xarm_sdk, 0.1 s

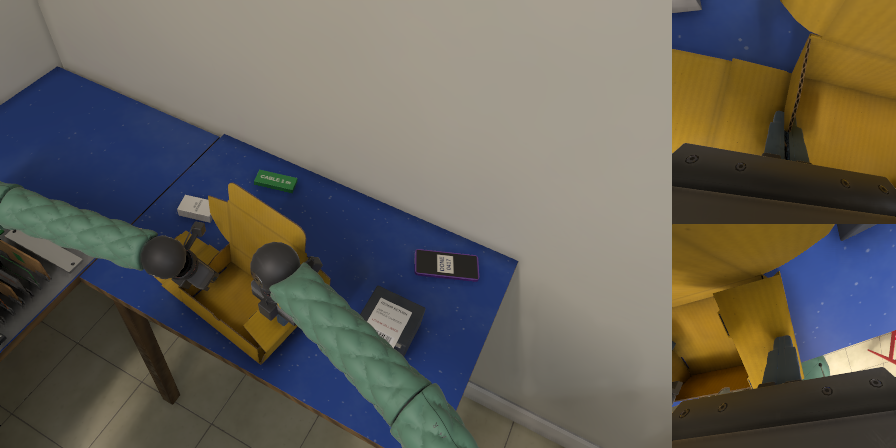R 689 -78 106, 7 0 -100, -7 -100 0, 0. L 716 162 18, 48 -3 -88, -5 -100 0, 2. Base. Camera 247 -460 1154, 53 33 -78, 57 -82 5
right.set_servo_cartesian([689.0, -78.1, 105.6, -179.8, -3.8, -4.0])
right.set_gripper_position(0)
left.set_servo_cartesian([716.3, 162.3, 18.1, 179.9, -28.8, -3.1])
left.set_gripper_position(18)
base.move(0.0, 0.0, 0.0)

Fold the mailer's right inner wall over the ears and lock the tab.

right.set_servo_cartesian([690.3, -70.6, 104.7, -179.7, -3.9, -4.0])
left.set_servo_cartesian([715.5, 162.8, 7.4, 180.2, -28.5, -2.9])
left.set_gripper_position(0)
base.move(0.1, 0.0, 0.0)
